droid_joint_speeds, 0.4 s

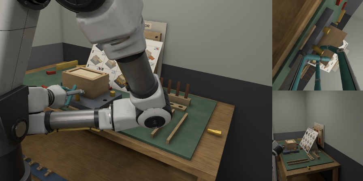R joints 32 23 -105 113 -41 -103 104, 446 8 70, 93 -8 -35, 35 -6 93, 38, tips 0 41 169, 15 9 202, -15 9 201. Torso joints 470. Base. Camera -326 -340 456, 92 11 -39, 15 -99 8

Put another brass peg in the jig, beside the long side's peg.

[-0.05, -0.01, 0.00, -0.13, -0.03, 0.08, 0.08, 0.87, 0.000, 0.000, 0.000, 0.000, 0.000, 0.000, 0.000, 0.000, 0.000, 0.000, 0.000, 0.000, 0.000]
